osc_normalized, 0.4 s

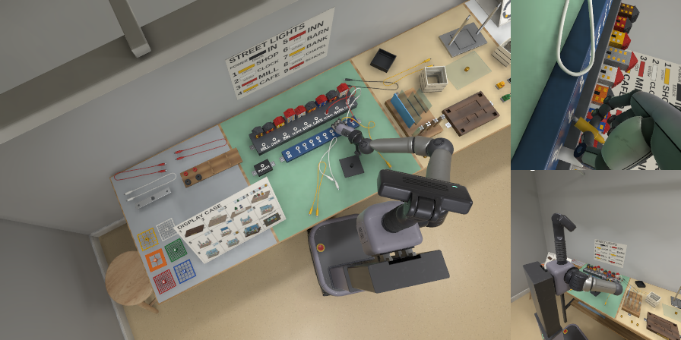R 581 -31 51, 81 -19 -55, 35 92 20, 2, tips 18 28 90, 19 47 92, 5 38 52, -9 37 47. Base. Camera -34 352 1687, 28 3 -96, -21 -97 -9

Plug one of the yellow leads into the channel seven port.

[0.000, 0.000, -0.004, 0.000, 0.000, 0.000, 0.99, 0.002, 0.049, -0.037, 0.010, -0.031, -0.029, 0.000, 0.000, 0.000, 0.000, 0.000, 0.000, 0.000, 0.000, 0.000]
